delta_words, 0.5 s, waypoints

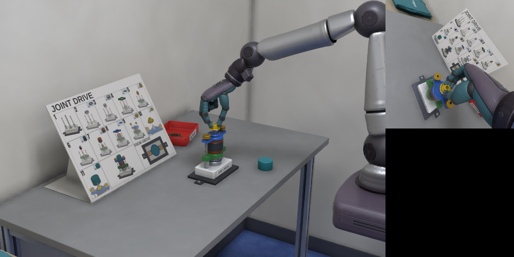R 65 580 1612, 0 100 -1, -100 0 -4, 9, tips 15 33 124, 24 58 125, 6 56 125, -10 42 56, -22 41 51. Base. Camera 749, 0 35 94, 100 0 0

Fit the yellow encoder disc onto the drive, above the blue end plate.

R down 16 close 9t501508498i498495499m500496499r500500500l501499501 B500500500
